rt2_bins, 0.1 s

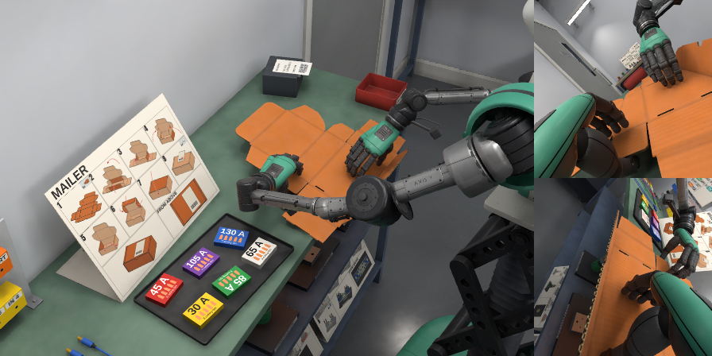R 429 -2 892, 25 7 -97, 9 99 10, 84, tips 15 -3 125, 21 96 125, 4 96 125, -13 97 122, -28 97 106. L 540 195 919, 16 -56 -81, -7 82 -58, 41, tips 15 -19 125, 21 -74 126, 4 -74 125, -12 -75 122, -28 -77 109. Base. Camera -252 1230 2043, 49 -58 -65, -77 -64 -1

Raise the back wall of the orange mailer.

0 128 128 128 128 128 128 35 128 128 128 128 128 128 128 128 128 128 128 128 128 128 128 128 128 128 128 128 128 150 128 128 128 128 128 128 128 128 128 128 128 128 128 128 128 128 128 128
